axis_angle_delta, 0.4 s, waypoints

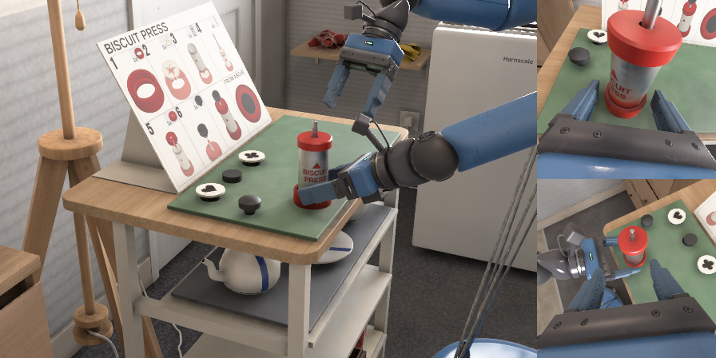R 421 97 173, 27 58 -77, 91 -43 0, 71. L 458 163 42, 85 -26 -45, -30 -95 0, 82. Base. Camera 273 1286 579, 22 -88 -42, -97 -24 0

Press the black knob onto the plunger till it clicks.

right position: -2.8 -1.2 -1.2; rotation: 0.83 -0.43 -0.35 14.7
left position: -3.2 1.9 7.3; rotation: -0.64 0.22 -0.74 0.3; gripper: 5.6
base: 0.0 0.0 0.0
